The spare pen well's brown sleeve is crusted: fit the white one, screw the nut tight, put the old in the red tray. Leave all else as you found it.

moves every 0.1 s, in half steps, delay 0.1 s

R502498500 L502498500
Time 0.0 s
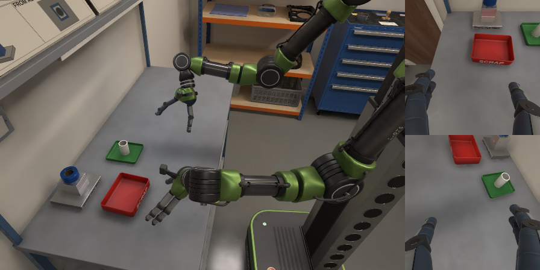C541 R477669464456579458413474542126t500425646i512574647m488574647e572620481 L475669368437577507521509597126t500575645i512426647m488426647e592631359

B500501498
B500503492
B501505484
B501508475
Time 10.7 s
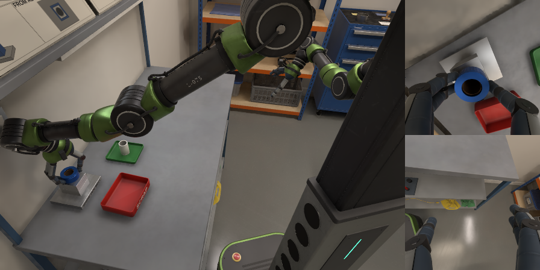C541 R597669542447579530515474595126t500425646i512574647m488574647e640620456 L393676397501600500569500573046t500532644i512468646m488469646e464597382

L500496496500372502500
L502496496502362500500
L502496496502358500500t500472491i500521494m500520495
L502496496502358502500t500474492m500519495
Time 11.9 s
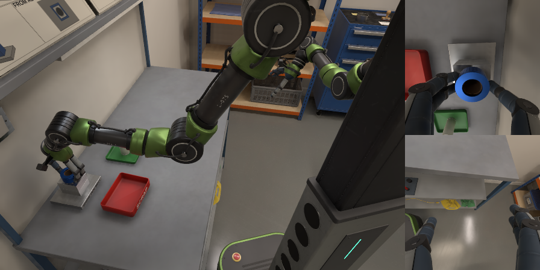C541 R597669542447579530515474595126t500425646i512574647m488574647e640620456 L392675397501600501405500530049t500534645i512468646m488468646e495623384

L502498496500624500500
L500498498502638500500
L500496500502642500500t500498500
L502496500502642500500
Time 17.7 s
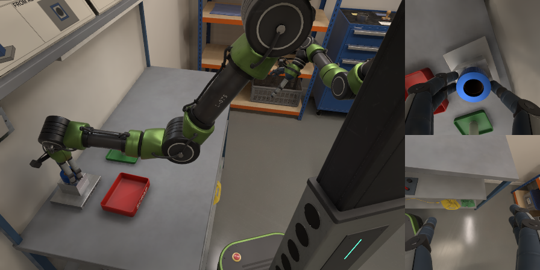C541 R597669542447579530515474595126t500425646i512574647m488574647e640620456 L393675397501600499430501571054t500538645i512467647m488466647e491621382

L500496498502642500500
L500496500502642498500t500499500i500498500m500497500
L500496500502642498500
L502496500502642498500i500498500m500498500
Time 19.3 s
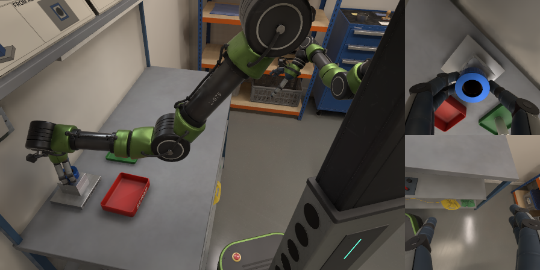C541 R597669542447579530515474595126t500425646i512574647m488574647e640620456 L392675397502600499448502585047t500533645i512470646m488469646e487619381

L504490498500382504500
L502490500500426504500
L502490500500466504500t500475493i500518495m500518495
Lt500476493
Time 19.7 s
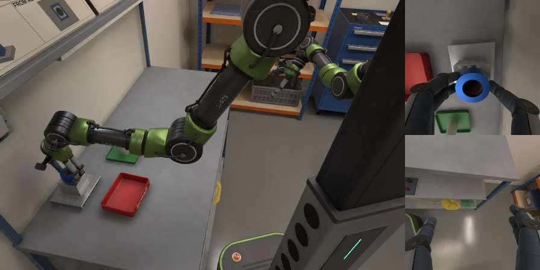C541 R597669542447579530515474595126t500425646i512574647m488574647e640620456 L392675397501600500405501532047t500534645i512470646m488470646e495623384

hold
hold
L502492498500502502500t500482496i500514497m500513497
L502496498500510500500t500494499i500505499m500505499
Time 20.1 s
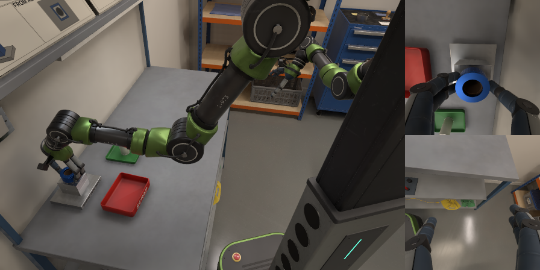C541 R597669542447579530515474595126t500425646i512574647m488574647e640620456 L392675397501600500404501527047t500534645i512470646m488469646e495624384

L504496498500548500500t500501500i500499500m500499500
L504496498500590500500t500502500i500498500m500498500
L502498498502624500500t500503500i500497500m500497500
L502500498502638500500
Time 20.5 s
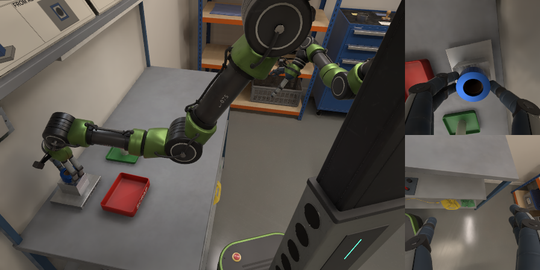C541 R597669542447579530515474595126t500425646i512574647m488574647e640620456 L393675397501600499417501556052t500537645i512468647m488468647e494623383

L500498498502642500500
L500498498502644500500
L500496500504644500500
L502496500504642498500t500499500i500498500m500498500
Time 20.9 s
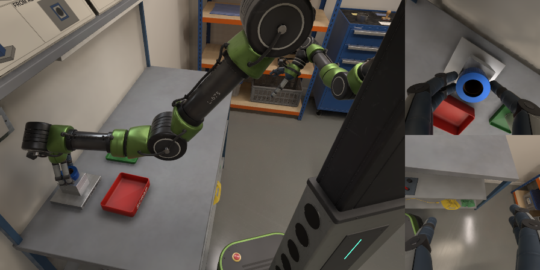C541 R597669542447579530515474595126t500425646i512574647m488574647e640620456 L392675396500600499485501599055t500538645i512466647m488466647e483616380

L504496500502642498500
L504496500502634498500t500496500i500504500m500504500
L506496500502596498500t500495500
L506494500500544498500t500500501i500505500m500505500
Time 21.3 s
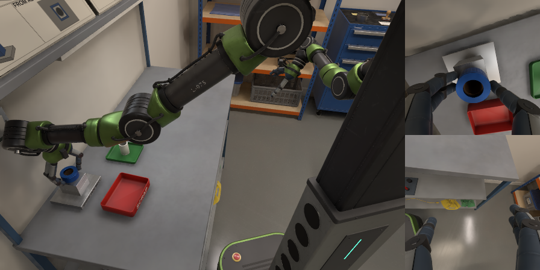C541 R597669542447579530515474595126t500425646i512574647m488574647e640620456 L392675397500600500561500579053t500537645i512467647m488466647e468602381

L504496498500472500500t500498500i500502500m500502500
L504496496498414500500t500486497i500510498m500510498
L504498496500374500500t500474492i500518495m500518495
L504496498500360500500t500469489i500522493m500523493
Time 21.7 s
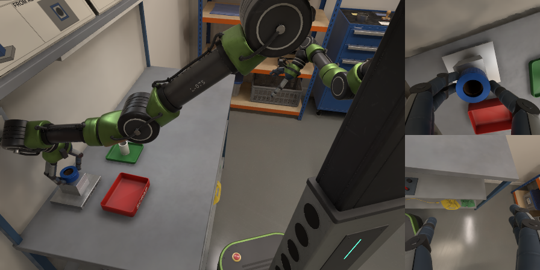C541 R597669542447579530515474595126t500425646i512574647m488574647e640620456 L392675397500600499547500588049t500535645i512469647m488469647e467602381

L504496498502356500500t500472491i500521494m500521494
L504496498502356502500t500472491i500522494m500522494
L504496498502356502500t500473492
L504496498500356502500i500521494m500521494
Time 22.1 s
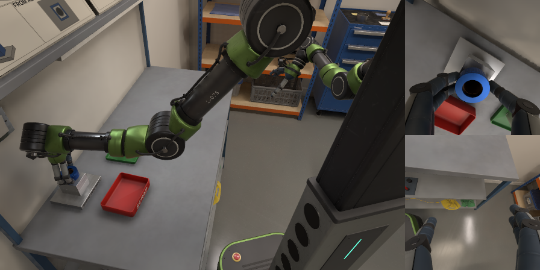C541 R597669542447579530515474595126t500425646i512574647m488574647e640620456 L392675397501600499467501594047t500534644i512470646m488469646e482616380

L504496498500356502500t500474492
L504494500500362502500t500480495i500515496m500516496
L504494500500402504500t500493499i500505499m500505499
L502496500500456504500t500501500i500499500m500499500
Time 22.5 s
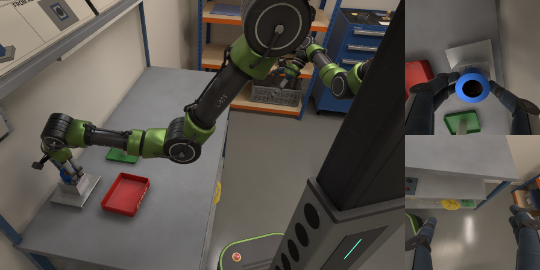C541 R597669542447579530515474595126t500425646i512574647m488574647e640620456 L392675397502600500409502541047t500534644i512470646m488469646e493623383

L502496500500530502500t500502500i500498500m500498500
L502496498500586500500t500502500i500497500m500497500
L502496498500624500500
L500498498502638502500t500501500
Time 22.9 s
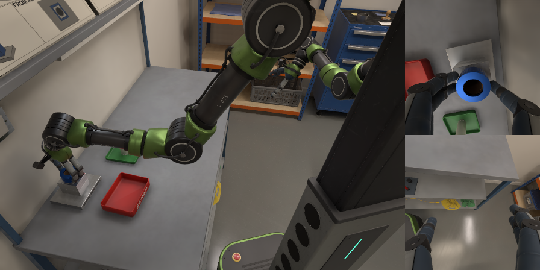C541 R597669542447579530515474595126t500425646i512574647m488574647e640620456 L393675397501600500417501556053t500537645i512467646m488467646e494623383

L500498498502642502500
L500496498502642502500
L500496500502642500500
L502496500502642498500t500499500i500498500m500498500
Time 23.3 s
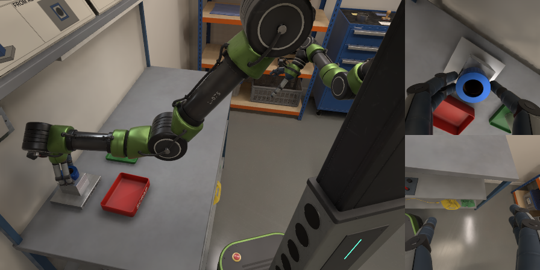C541 R597669542447579530515474595126t500425646i512574647m488574647e640620456 L392675397500600499484501599055t500538645i512466646m488466646e484617380

L502496498502642498500
L504494500502634498500t500496501i500504500m500504500
L504494500502596498500t500495501
L504494500500546498500t500500501i500505500m500505500
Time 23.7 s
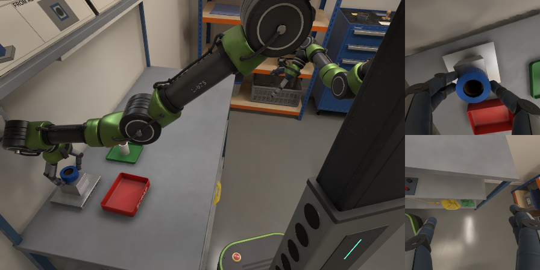C541 R597669542447579530515474595126t500425646i512574647m488574647e640620456 L392675397500600500561500580053t500537645i512467646m488466646e468603381

L504496498500472500500t500499500i500501500m500501500
L502496498500414500500t500488497i500508498m500508498
L504496498500374500500t500476493i500516496m500517496
L504494498500360500500t500468489i500523494m500523494
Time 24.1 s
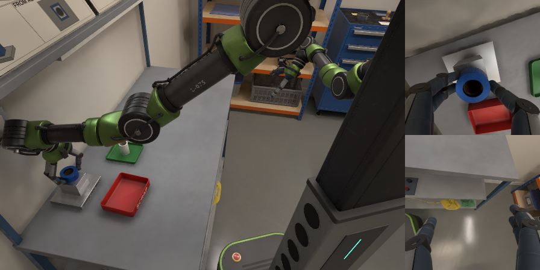C541 R597669542447579530515474595126t500425646i512574647m488574647e640620456 L392675397500600500547500588049t500535645i512469646m488469646e468602381

L504492498500356500500t500470490i500522494
L504492498502356502500i500523494m500523494
L504492498502356502500t500472491i500522494m500522494
L504490498500356502500t500473491i500521494m500521494
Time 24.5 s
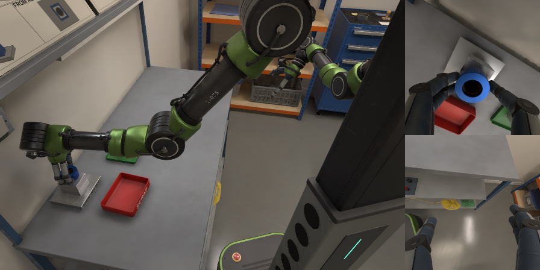C541 R597669542447579530515474595126t500425646i512574647m488574647e640620456 L392675397501600499467501594047t500533645i512470646m488469646e482616380

L504490498500356502500t500473492i500520495m500520495
L504490500500362504500
L502490500500402506500t500474492
L502490500500446504500
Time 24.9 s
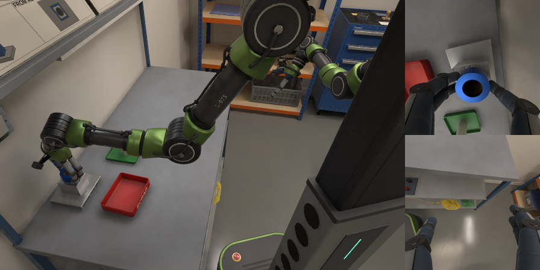C541 R597669542447579530515474595126t500425646i512574647m488574647e640620456 L392675397502600500409502541047t500534645i512470646m488470646e493623383

hold
L502490498500496502500
hold
hold
Lt500475493i500519495m500519495
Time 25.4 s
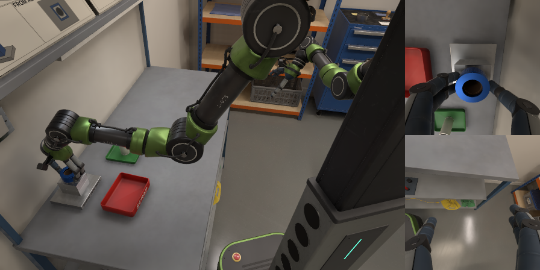C541 R597669542447579530515474595126t500425646i512574647m488574647e640620456 L392675397501600500404501527047t500534645i512470646m488469646e495624384

L502492498t500487497i500510498m500510498
L502494498t500500499i500501500m500501500
L502496498500526502500t500501500i500499500m500499500
L504498498500570500500t500502500i500498500m500498500
L504500498500612500500t500502500i500498500m500498500
L502500498502634500500
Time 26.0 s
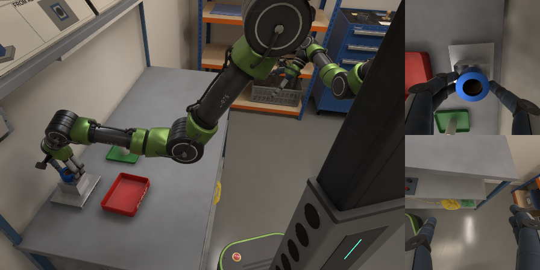C541 R597669542447579530515474595126t500425646i512574647m488574647e640620456 L392674397500600500408500540051t500536645i512468647m488467647e494623384

L500498498502640500500
L500498500502642500500m500499500
L502498500502642500500
L502496500502642500500
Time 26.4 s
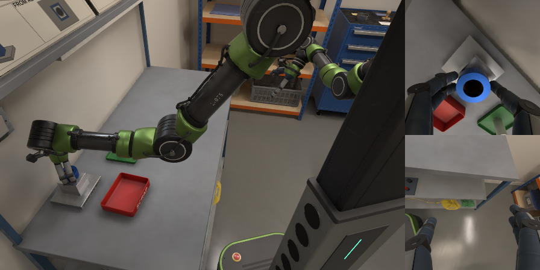C541 R597669542447579530515474595126t500425646i512574647m488574647e640620456 L392675396500600499464501593054t500538645i512466647m488466647e485618381

L502496498502642498500i500498500m500498500
L502496500502642498500t500499501
L504496500502618498500t500500501i500505500m500505500
L506494500502574498500i500505500m500505500
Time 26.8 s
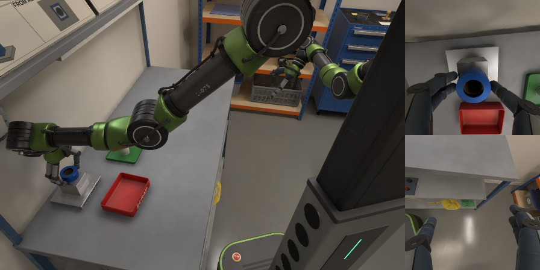C541 R597669542447579530515474595126t500425646i512574647m488574647e640620456 L392675396499600499545501589056t500538645i512465647m488465647e470604381

L506494500500508498500i500505500m500505500
L504496498500440498500t500496500i500502500m500502500
L504496498500390500500t500486498i500509498m500509498
L506498498500366500500t500476494i500517496m500517496
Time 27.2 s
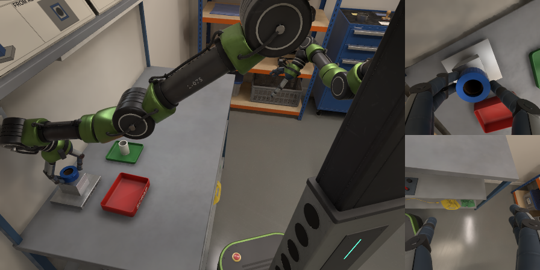C541 R597669542447579530515474595126t500425646i512574647m488574647e640620456 L392674397500600500562500579051t500537646i512469647m488468647e466600382

L506496498500358500500t500470490i500523493m500523493
L504496498500356500500t500472491i500522494m500522494
L504496498502354502500i500523493m500523493
L504496498500354502500t500474492i500522494m500522494
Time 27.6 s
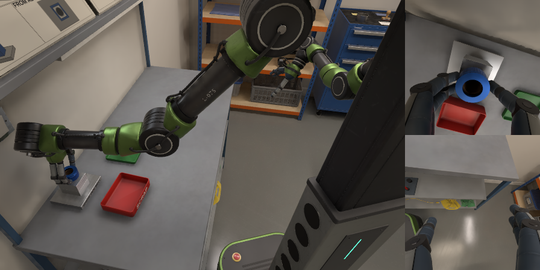C541 R597669542447579530515474595126t500425646i512574647m488574647e640620456 L392675397501600499488501599047t500534645i512470646m488470646e480614380

L504496498500354502500t500475493i500521494m500521494
L504496500500356502500t500476493
L502496500500382504500t500487498i500510498m500510498
L502496500500428504500t500499500i500500501m500500501
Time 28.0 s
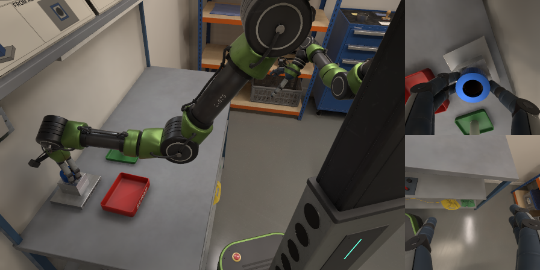C541 R597669542447579530515474595126t500425646i512574647m488574647e640620456 L392675397502600500418502557047t500534645i512470646m488470646e492622383

L502496500500494504500t500501500i500498500m500498500
L502498500500560502500t500502500i500498500m500498500
L502498498500608500500t500502499i500498499m500497499
L502498498500632500500t500502500
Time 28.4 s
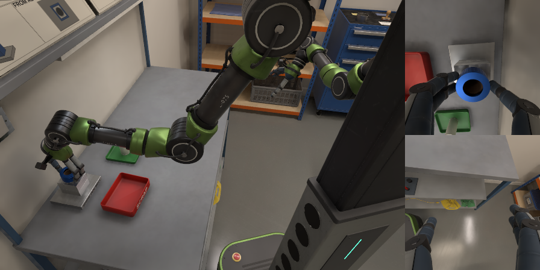C541 R597669542447579530515474595126t500425646i512574647m488574647e640620456 L393674397501600500409501540052t500537645i512468647m488468647e494623384

L500496498502640502500
L500496498504642502500i500499500
L500496498504644500500t500499500i500497500m500498500
L500496500502644498500
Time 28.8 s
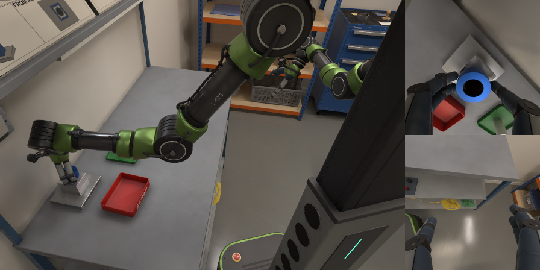C541 R597669542447579530515474595126t500425646i512574647m488574647e640620456 L392675397500600499464501593056t500539645i512467646m488465646e485618381

L502496500502642498500
L502494500502642498500
L504494500502616498500t500495500i500505500m500505500
L504494500502574498500
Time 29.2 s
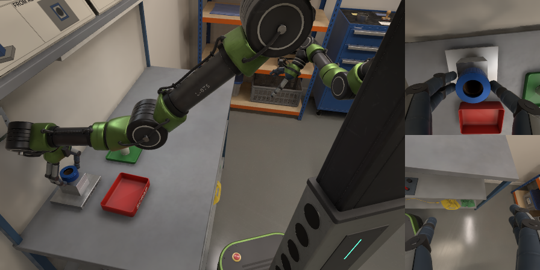C541 R597669542447579530515474595126t500425646i512574647m488574647e640620456 L392675397500600499536501593057t500538645i512464646m488464646e470604381

L506496498500508500500t500500501
L504496496500440500500t500500501i500501500m500500501
L504496496498390500500t500488498i500507499m500508499
L504494498500366500500t500475493i500516496m500517496
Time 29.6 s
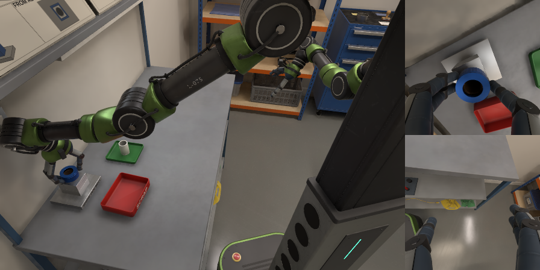C541 R597669542447579530515474595126t500425646i512574647m488574647e640620456 L392675397500600500562500579052t500537646i512468646m488467647e466600381

L504494500500358500500t500468489i500522494m500523494
L502494498502356502500t500471490m500521494
L502492498502356502500i500522494m500522494
L504492498500356502500t500474491i500521494m500521494
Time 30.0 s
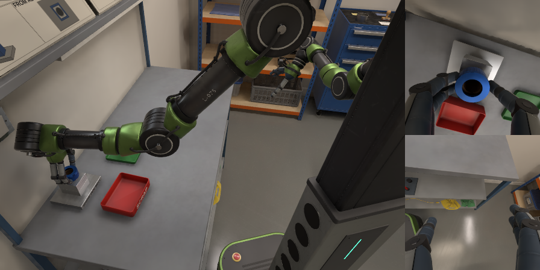C541 R597669542447579530515474595126t500425646i512574647m488574647e640620456 L392675397501600499487501599047t500533645i512469646m488469646e481614380

L504490498500356502500t500474492i500520495m500520495
L504490498500356502500t500475492m500519495
L502490498500382504500t500475493i500519495
L502490498500426504500m500518495
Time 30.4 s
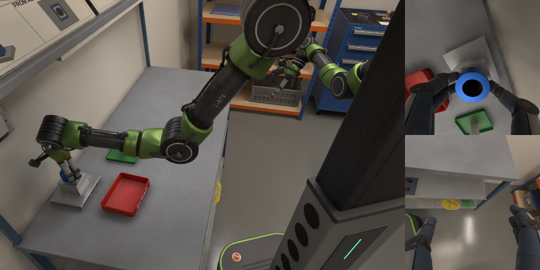C541 R597669542447579530515474595126t500425646i512574647m488574647e640620456 L392674397502600500417502556047t500534645i512470646m488470647e492622383

hold
hold
Lt500475493
hold
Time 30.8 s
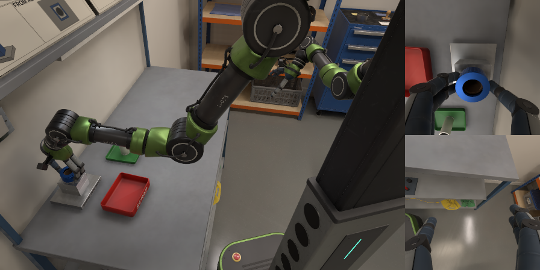C541 R597669542447579530515474595126t500425646i512574647m488574647e640620456 L392674397501600501404501527047t500534645i512470646m488470646e495624384

Lt500481495i500514497m500514497
L502494498t500494499i500505499m500505499
L502496498500508502500t500501500i500499500m500499500
L504496498500548502500t500502500i500498500m500498500
L504498498500592500500t500503500i500497500m500497500
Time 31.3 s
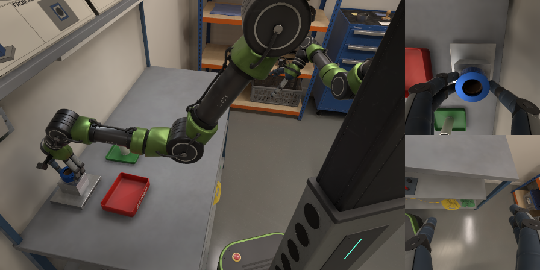C541 R597669542447579530515474595126t500425646i512574647m488574647e640620456 L392674397501600500404501528049t500535645i512468646m488468647e495624384

L502500498500626500500
L500500498502638500500t500501500
L500498498502642500500
L500496498502642500500
